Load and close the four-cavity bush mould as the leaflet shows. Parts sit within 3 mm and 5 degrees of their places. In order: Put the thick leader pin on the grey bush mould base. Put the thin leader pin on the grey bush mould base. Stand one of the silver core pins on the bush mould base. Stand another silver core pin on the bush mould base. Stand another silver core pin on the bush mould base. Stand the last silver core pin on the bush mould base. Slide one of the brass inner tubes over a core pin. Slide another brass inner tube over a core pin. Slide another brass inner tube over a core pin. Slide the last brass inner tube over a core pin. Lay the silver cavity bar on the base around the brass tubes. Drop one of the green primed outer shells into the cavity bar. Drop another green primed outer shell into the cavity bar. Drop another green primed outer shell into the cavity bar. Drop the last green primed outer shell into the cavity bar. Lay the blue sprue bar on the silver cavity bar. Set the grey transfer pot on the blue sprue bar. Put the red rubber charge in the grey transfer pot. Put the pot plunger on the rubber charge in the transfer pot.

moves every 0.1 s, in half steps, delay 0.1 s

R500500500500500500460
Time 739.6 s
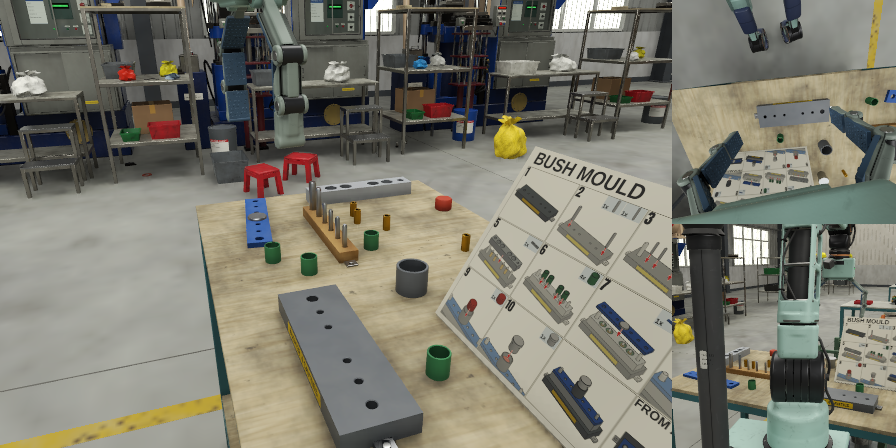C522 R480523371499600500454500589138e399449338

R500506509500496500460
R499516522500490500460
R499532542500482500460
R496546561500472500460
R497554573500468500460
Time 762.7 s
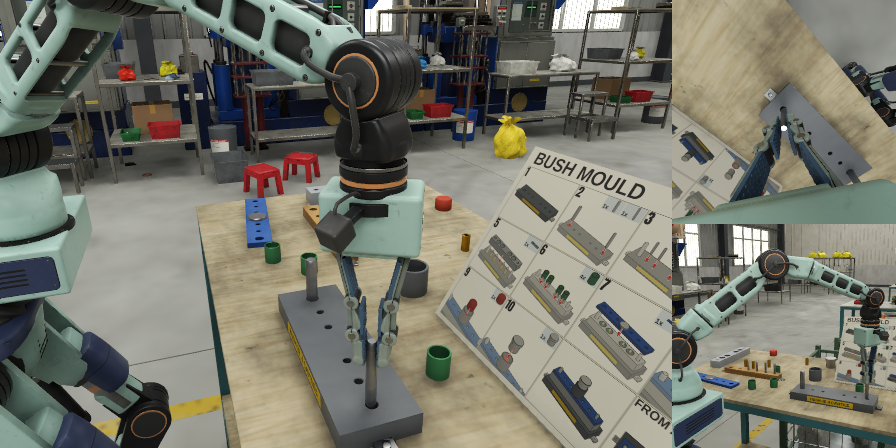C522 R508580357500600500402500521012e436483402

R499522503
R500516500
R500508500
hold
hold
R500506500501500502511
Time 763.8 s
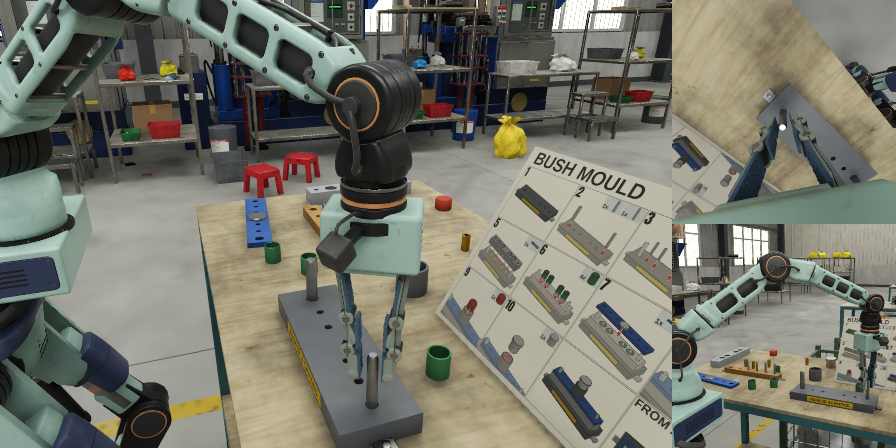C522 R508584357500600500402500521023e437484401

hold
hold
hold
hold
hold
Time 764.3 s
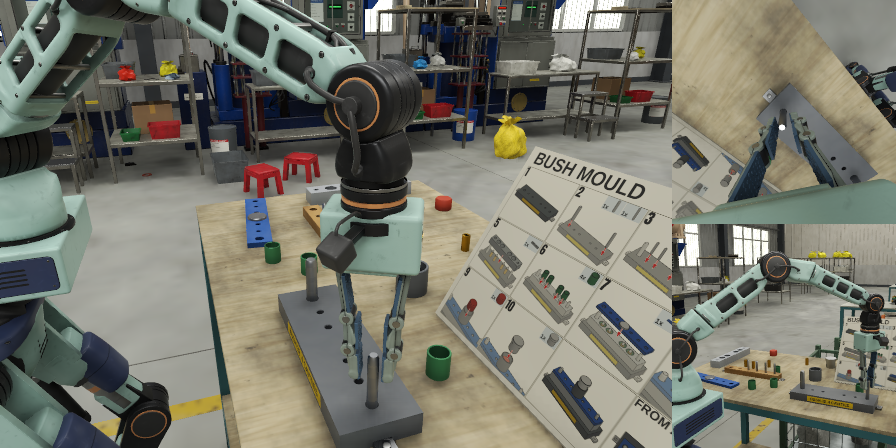C522 R508584357500600500402500521023e437484401

hold
hold
hold
hold
R500482500
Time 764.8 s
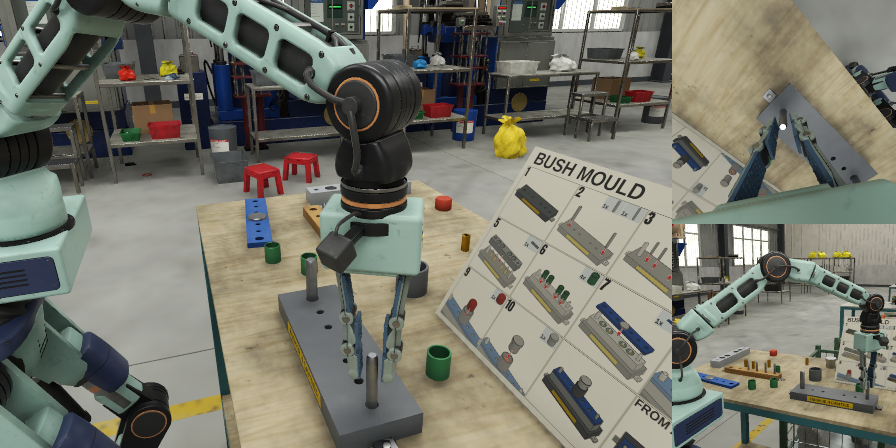C522 R508584357500600500402500521023e437484401

R499464503
R500454504
R498460516500500500507e495484518
R498472545e493474534
R496482576
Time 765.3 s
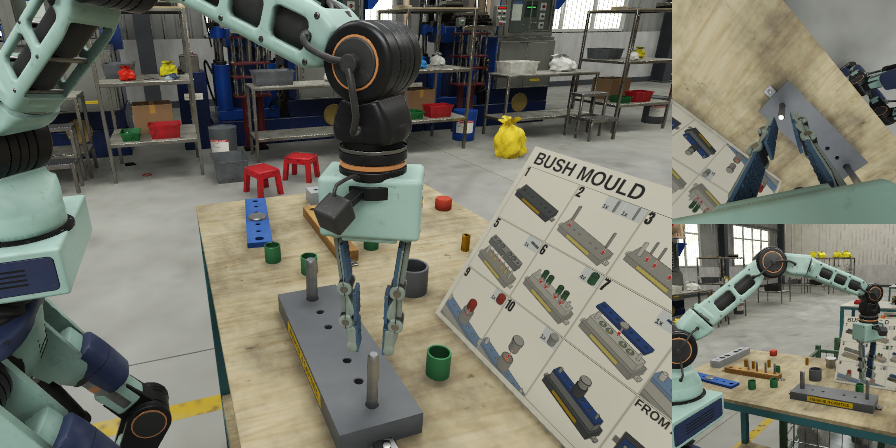C522 R508574362500600500402500521030e435479405

R497492597
R496500606
R493502610
R494502612
R495502613
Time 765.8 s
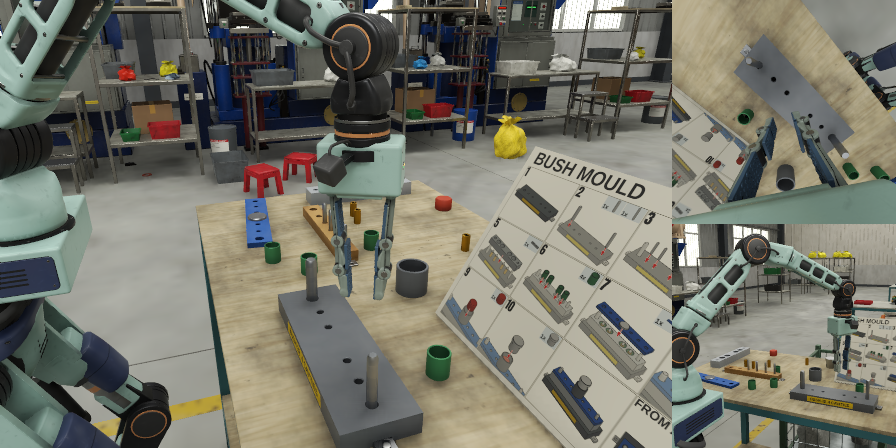C522 R506574390501600500402501521030e430470420

R494502612
R494500612
R495500613
R496502611
R494502612
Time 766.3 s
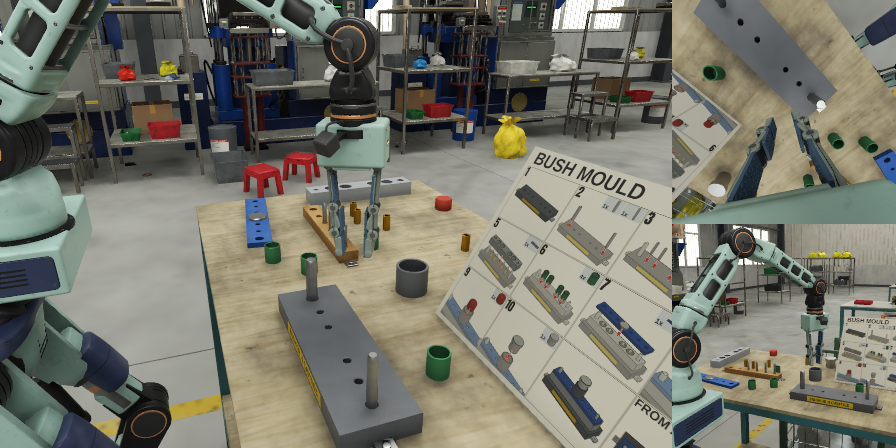C522 R505574420500600499402501521030e426466432

R493502610
R494500612
R495500613
R495502613e499506548
R496504605e501508548
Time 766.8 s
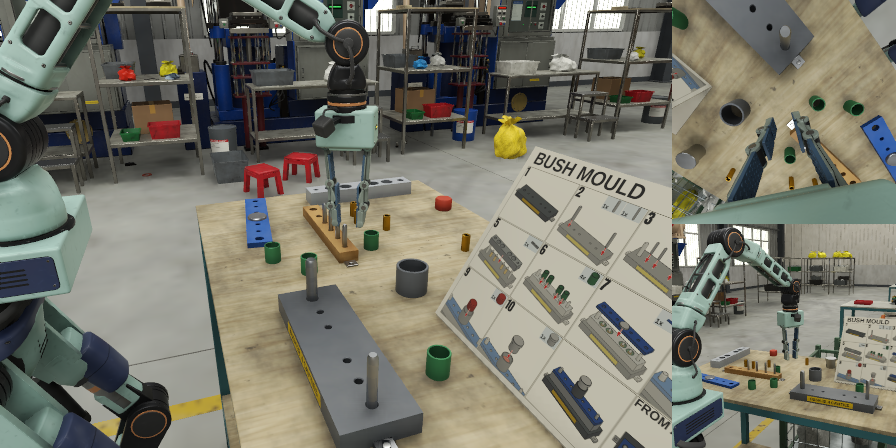C522 R504574450500600499402500521030e425466444

R496508596
R496514576
R496518552
R499514527
R500510509
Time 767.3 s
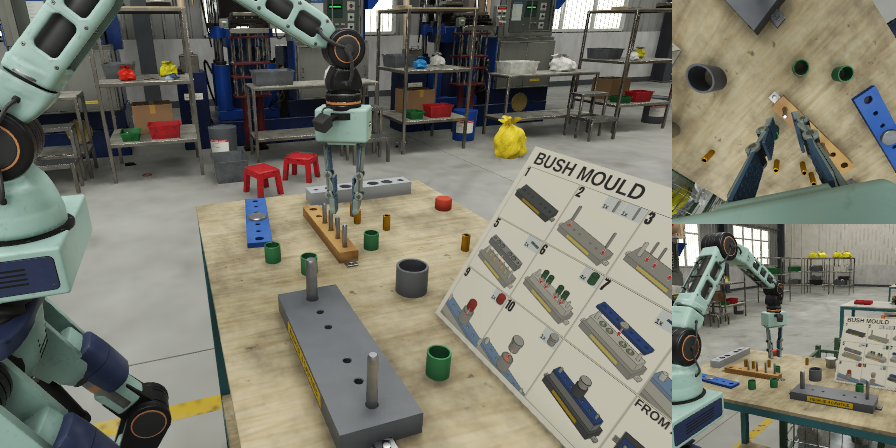C522 R503578468500600499402500521030e426468452

hold
hold
R500500500
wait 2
R499512498
R499524498
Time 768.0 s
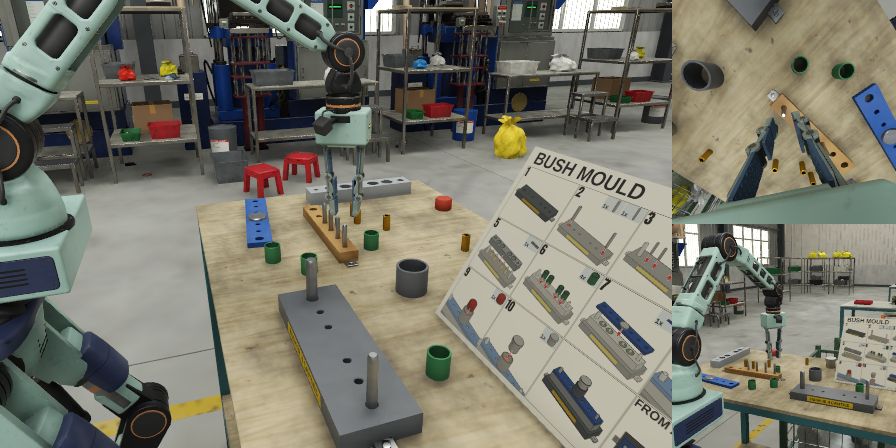C522 R503578468500600500402500521030e427469452

R499538498501498502500
R501542497
R501538497
R500528500
hold
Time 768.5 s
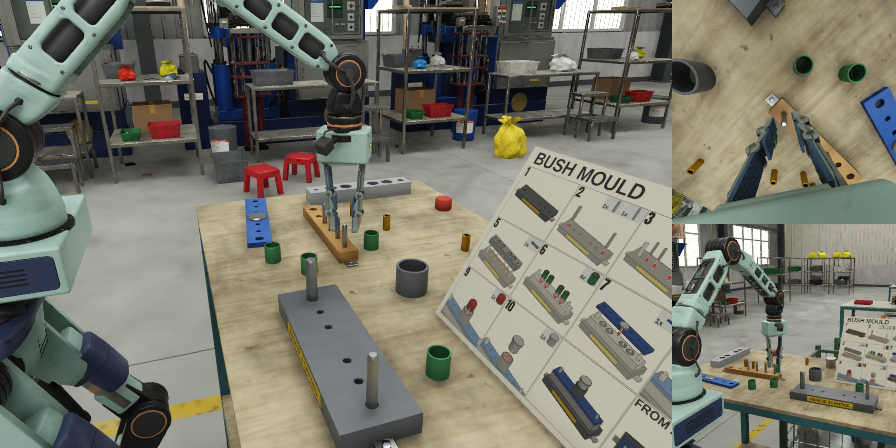C522 R503588468499600500402499520030e430472452

R500504500
R500500500
R500500500500500500470
hold
hold
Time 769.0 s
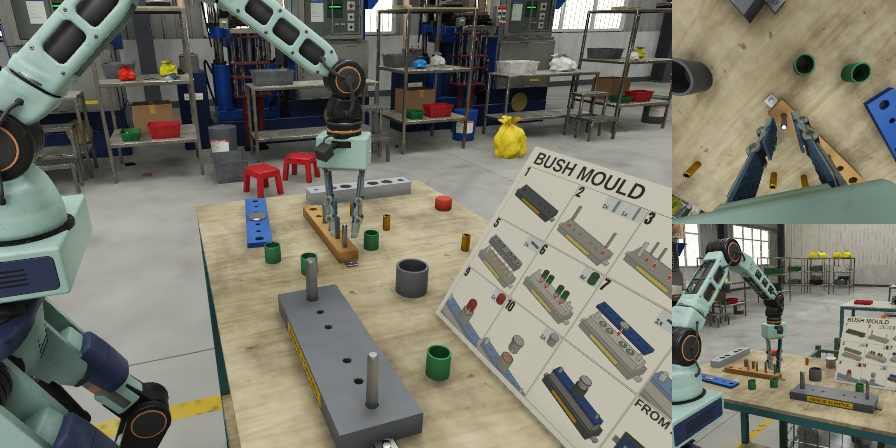C522 R503589468499600500402500520021e430472452

hold
hold
hold
hold
hold
R500484500
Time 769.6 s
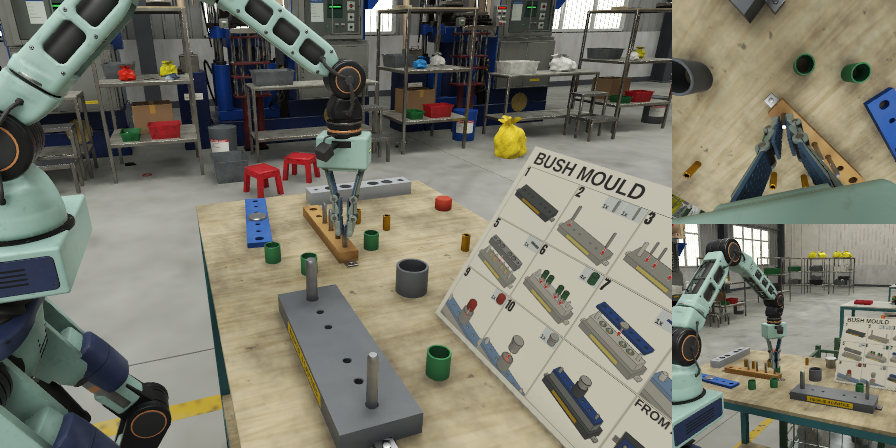C522 R503589468499600500402500520008e430472452

R499466498
R498454490
R495454478
R493450453
R488448429
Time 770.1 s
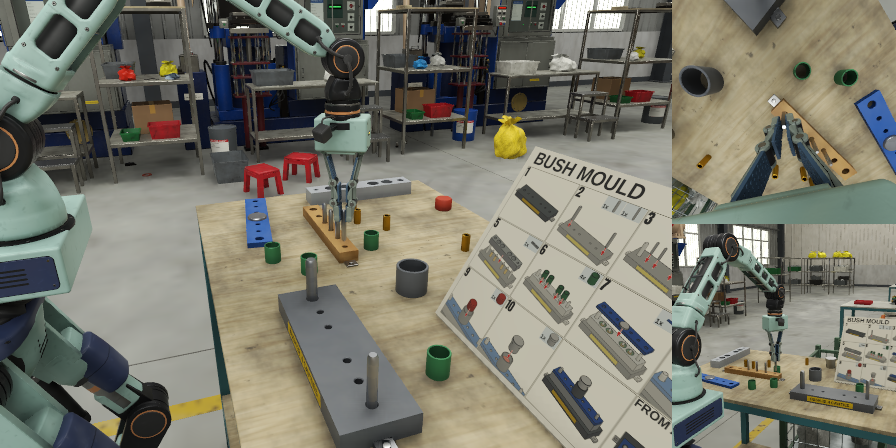C522 R502578463500600500402500520008e426467448

R486446412
R483448411
R484448409
R484450409
R484452404
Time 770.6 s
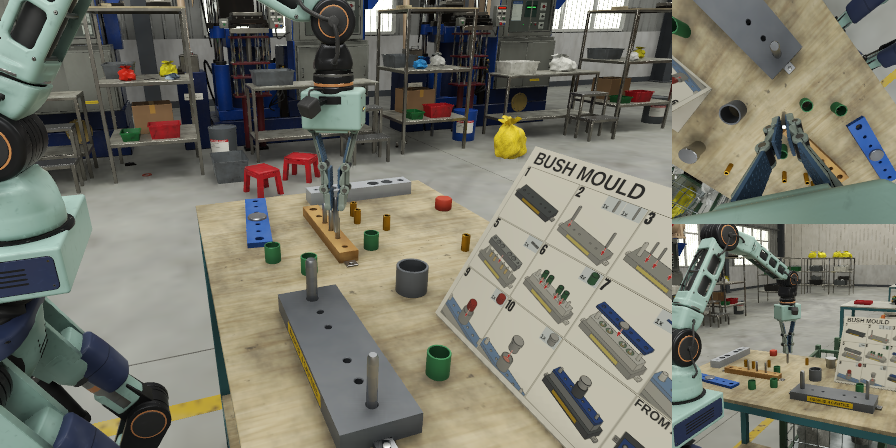C522 R498564439500600501402500520008e417459438

R482458403
R482474403
R484494402
R486528414
R489558430
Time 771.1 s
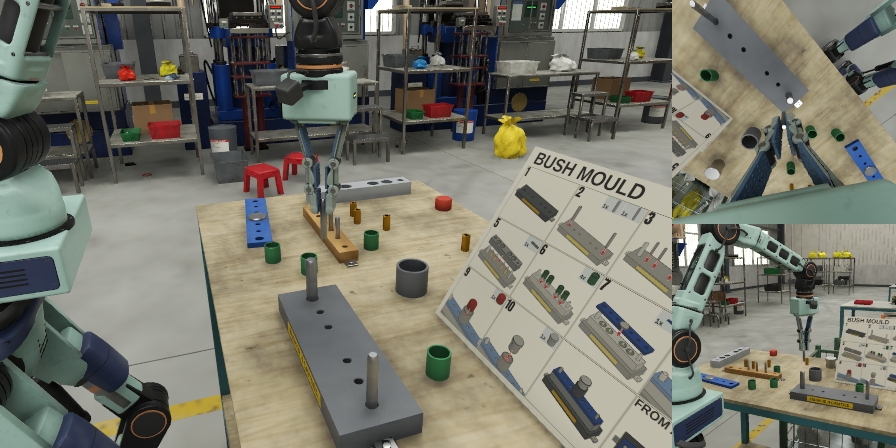C522 R493560413500600501402499520008e414457430

R493578455
R495584474e530518498
R498568490
R499548498
R500526500
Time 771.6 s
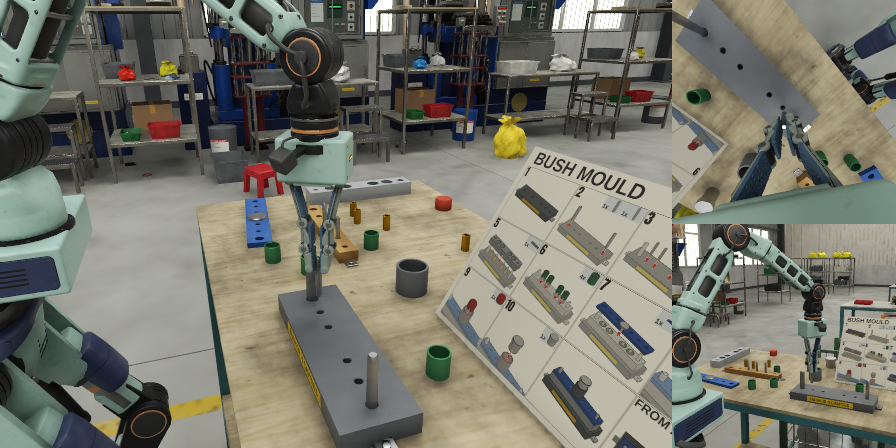C522 R492579406499600500402499520008e421462428

R500514500
R500504500
hold
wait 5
R500508496499500498500
R501516493501500497500
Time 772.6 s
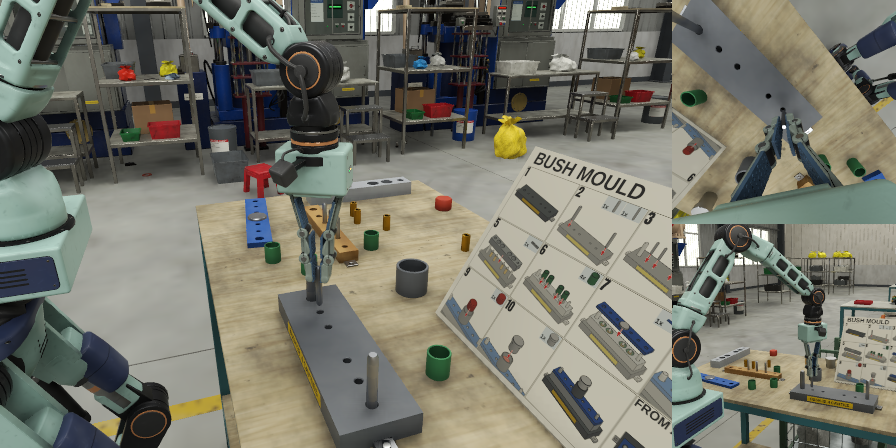C522 R492581406500600500402500520008e422462427

R499520494
R499520498
R500522500
R500520500
R500514500
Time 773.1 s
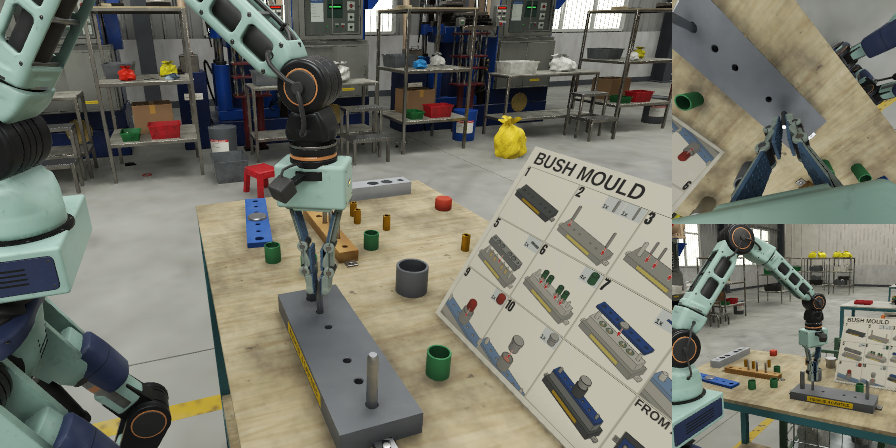C522 R492586405501600501402500520008e424464426

R500510500
hold
hold
R500502500500500500511
hold
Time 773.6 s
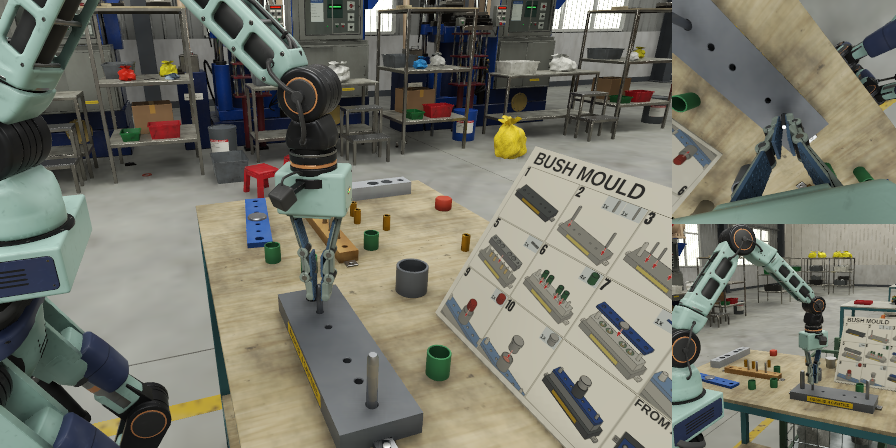C522 R492588405501600501402500520009e424464426

hold
hold
R500500500
hold
hold
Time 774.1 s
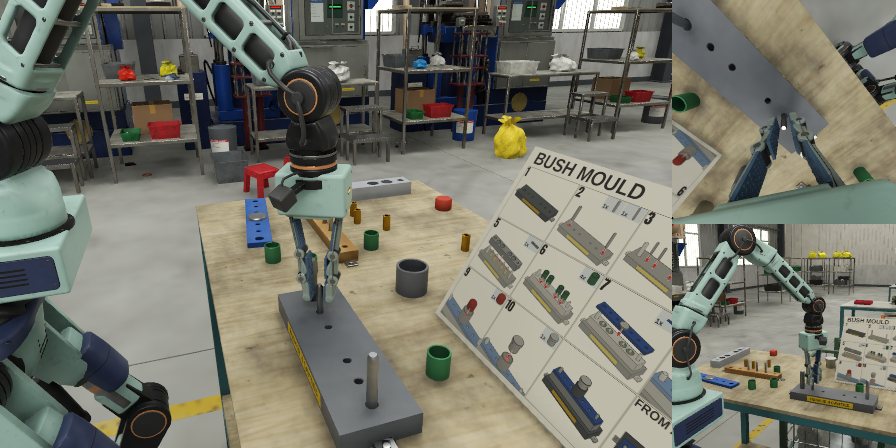C522 R492588405501600501402500520020e425465426

R500482500
R500462500
R501436502
R499420507
R501412523
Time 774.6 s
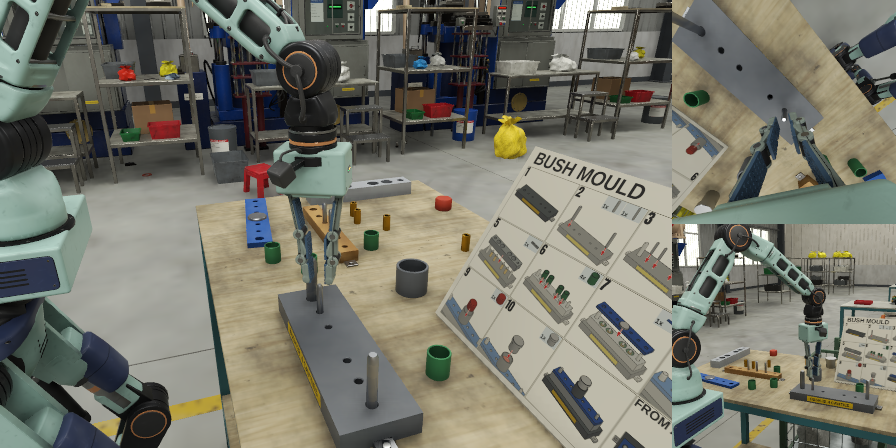C522 R492575406501600501402501520020e419460427

R505414541500500500510
R507432565
R507454586
R509480601
R511500604
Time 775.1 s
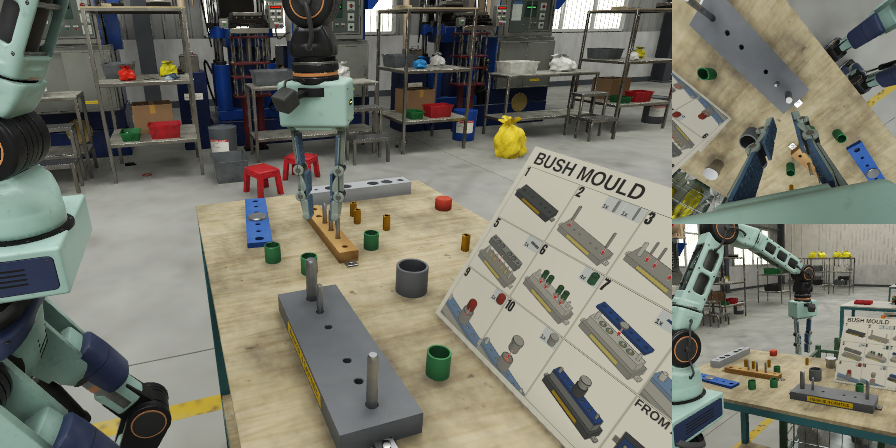C522 R494560425501600500402501520030e412456433

R512516602
R511526600
R511534600
R510538598500500500500
R509540596
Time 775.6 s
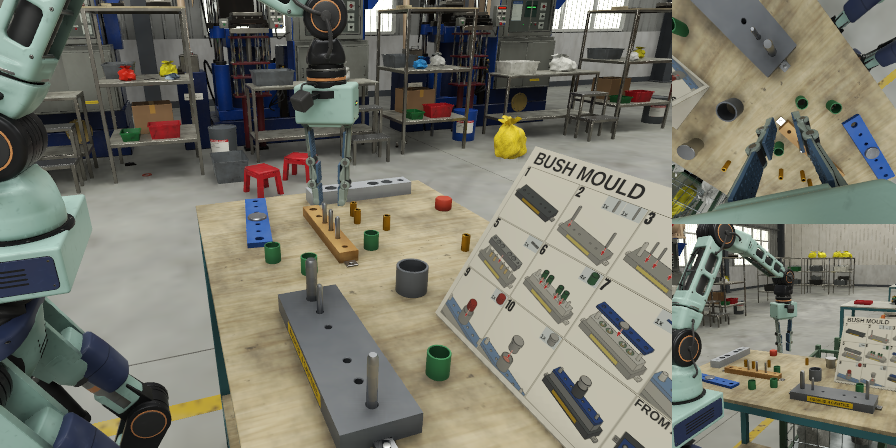C522 R497567452501600500402501520030e417460442

R509540594
R510538587e524526544
R509536581
R507528565
R503518542
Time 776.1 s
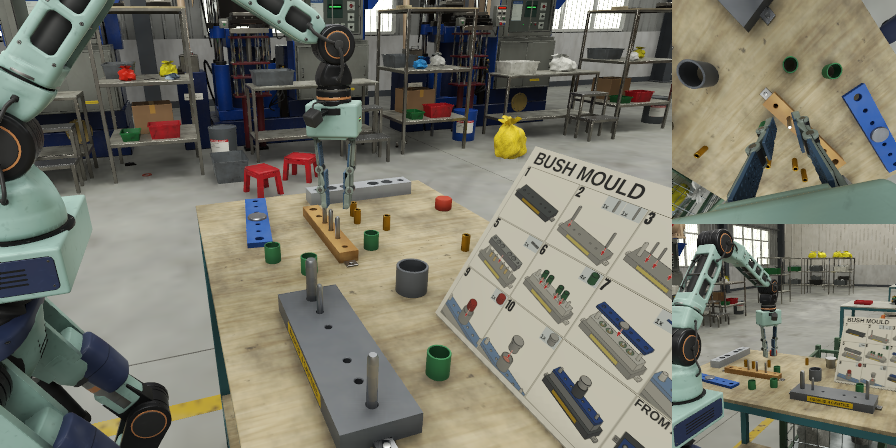C522 R499577474500600499402501520030e423467453

R503510523
R501506513
R500502504500502500500
hold
hold
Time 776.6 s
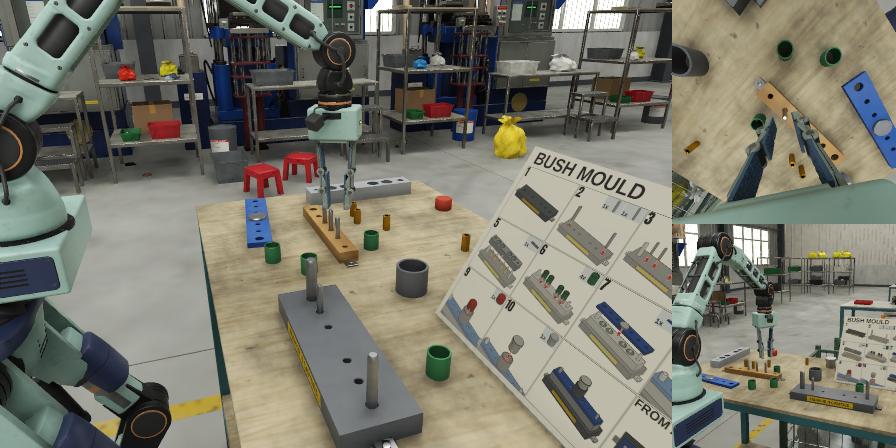C522 R500578477501600499402501521030e424468455

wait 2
R500512500
R501524502
R501538502501498502500
R500542500
R500538500
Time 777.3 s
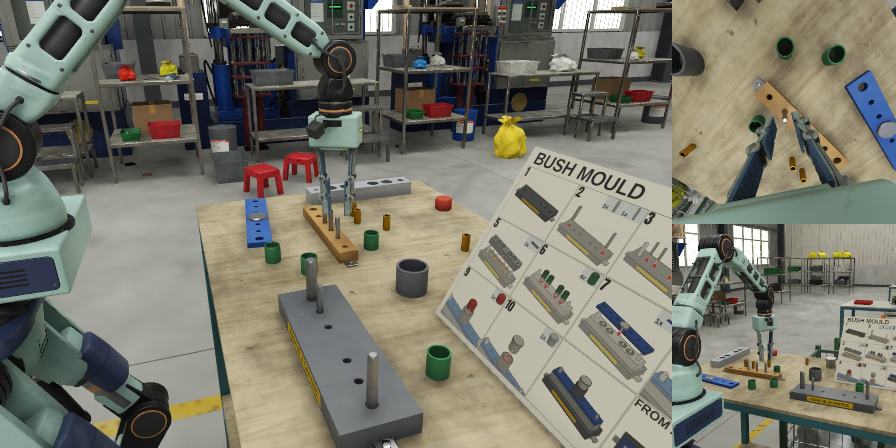C522 R500584478500600500402500520029e427471456

R499526503
R498514501
hold
hold
R500500500500500500470
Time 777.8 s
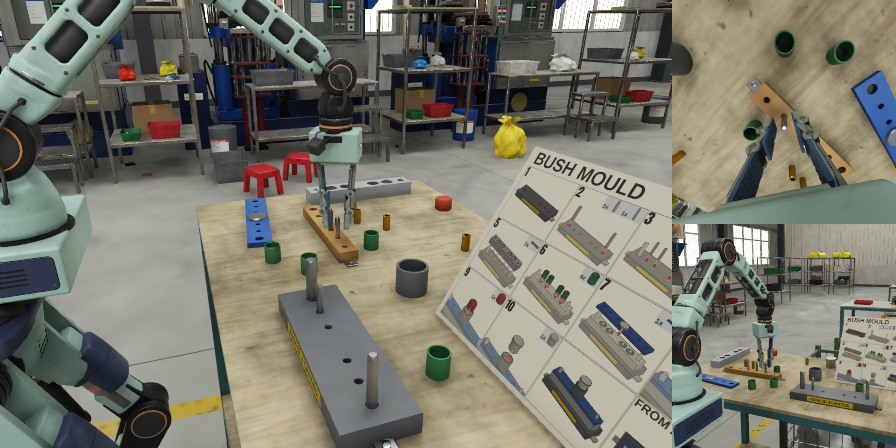C522 R500589478500600500402500520029e428472456

hold
hold
hold
hold
hold
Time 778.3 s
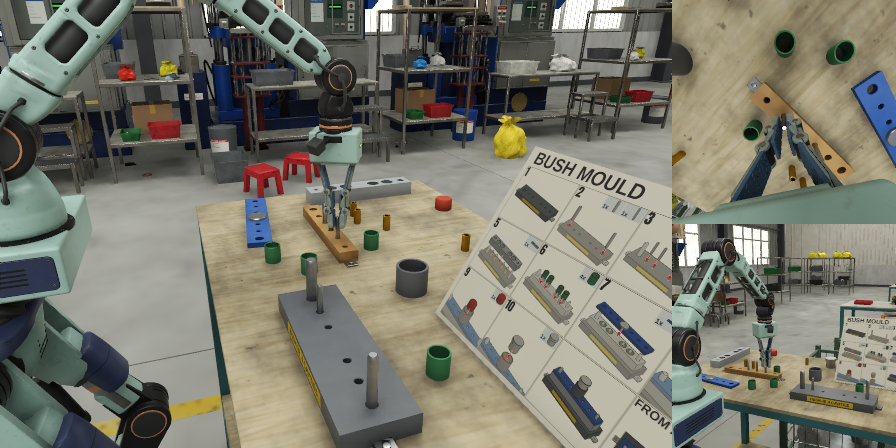C522 R500589478500600500402500520008e428472456

hold
hold
R500482500
R502466499
R500458491
R499460478
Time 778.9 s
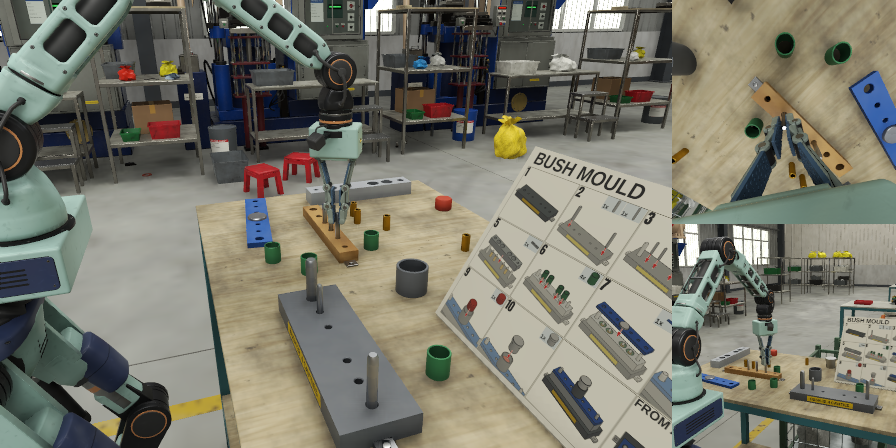C522 R500585478500600500402500520008e426470455

R497462453
R496464425
R495468408
R495470399
R495472399
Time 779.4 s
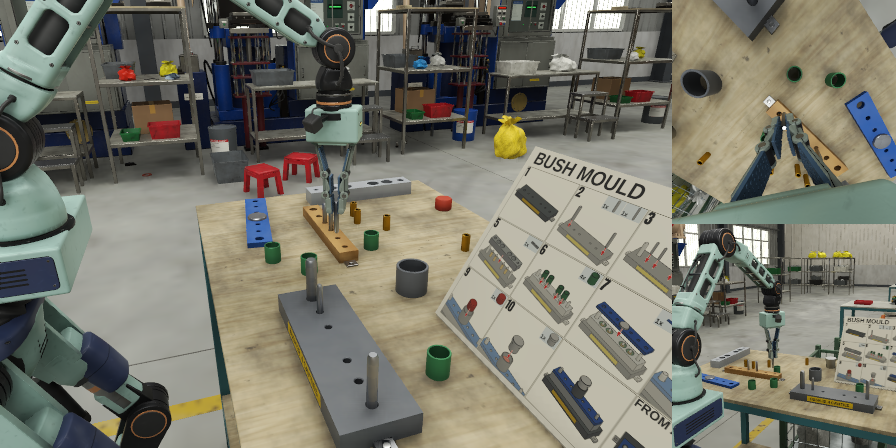C522 R499575460500600500402500520008e421463445

R496472401
R495472399
R494472398
R495472399
R495476399
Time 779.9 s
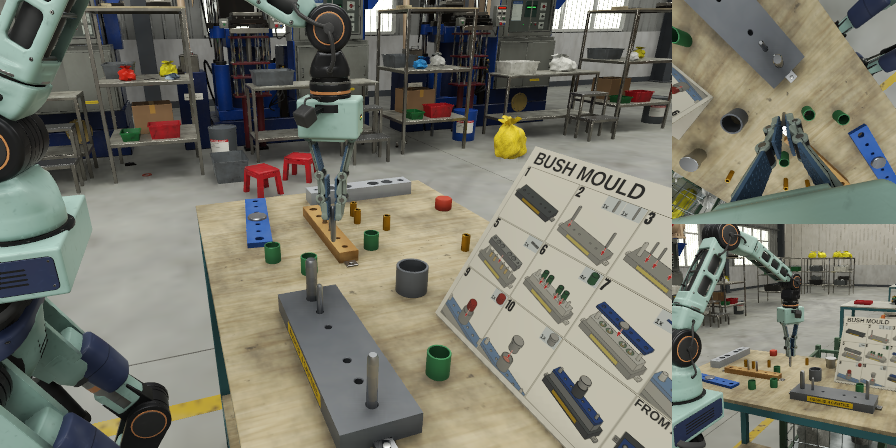C522 R497567433500600501402500520008e417460435

R496482397
R496490395
R495508399e508506474
R496526406
R498548425
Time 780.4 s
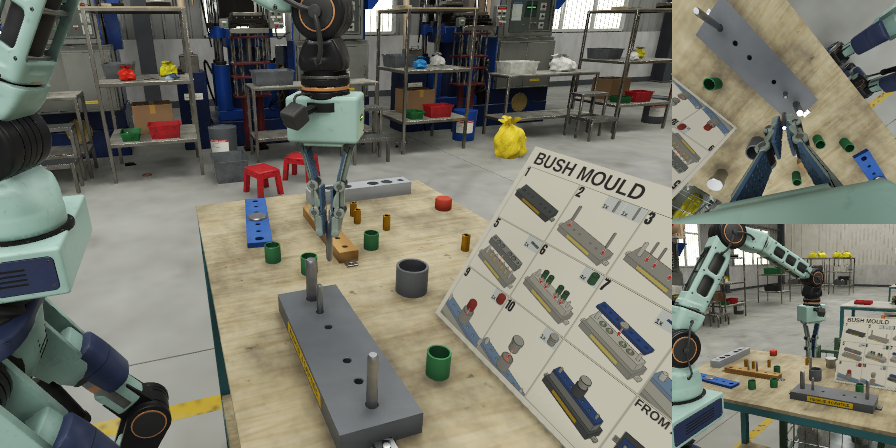C522 R496566406500600501402500520008e419461426

R498562446
R498560470
R500544489
R501526497
R500514500
